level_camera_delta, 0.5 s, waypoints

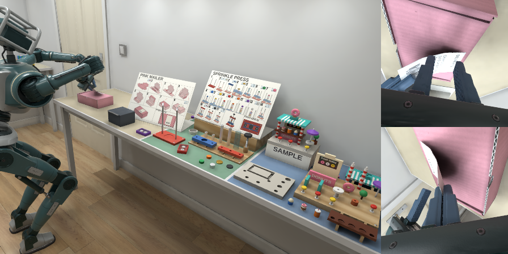R -662 483 1735, 4 65 76, -38 71 -59, 0. L -679 486 1810, 42 86 -27, 54 0 84, 29. Base. Camera 600, 3 39 92, 100 -7 0

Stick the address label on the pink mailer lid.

R499507499500500500499 L508505494 B500500500
